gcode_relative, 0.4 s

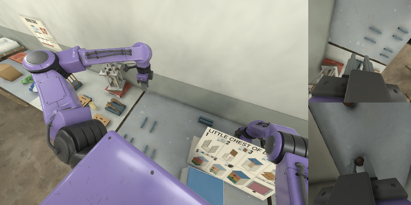R 595 -317 29, 0 0 -100, 99 14 0, 24. L 438 319 326, 1 0 -100, -93 -37 -1, 24. Base. Camera 111 40 770, 48 32 -81, 55 -83 0

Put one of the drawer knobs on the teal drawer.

T1 G91 G1 X-8.6 Y13.1 Z88.5 A0.3 B-0.2 C-0.3 S18.4
